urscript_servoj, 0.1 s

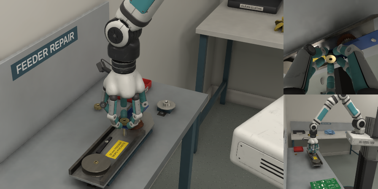R joints -16 35 111 0 34 166, 533 137 85, 0 -1 -100, -86 -50 1, 30, tips 0 -23 147, 22 -8 146, 13 19 146, -14 18 146, -22 -7 146. Torso joints 816. Base. Camera -178 808 725, 60 -62 -50, -71 -70 2
servoj([-0.2824, 0.6039, 1.9441, -0.0077, 0.5962, 2.9017])
rq_move(206)
set_thumb([0.000, -0.023, 0.147])
set_index([0.022, -0.008, 0.146])
set_middle([0.013, 0.019, 0.146])
set_ring([-0.014, 0.018, 0.146])
set_little([-0.022, -0.007, 0.146])
set_torso([0.816])
set_base([0.000, 0.000, 0.0000])

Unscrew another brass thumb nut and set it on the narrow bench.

servoj([-0.2796, 0.6014, 1.9489, 0.0031, 0.5882, 2.8769])
rq_move(214)
set_thumb([0.000, -0.019, 0.146])
set_index([0.019, -0.006, 0.146])
set_middle([0.012, 0.017, 0.146])
set_ring([-0.012, 0.015, 0.146])
set_little([-0.020, -0.007, 0.146])
set_base([0.000, 0.000, -0.0001])
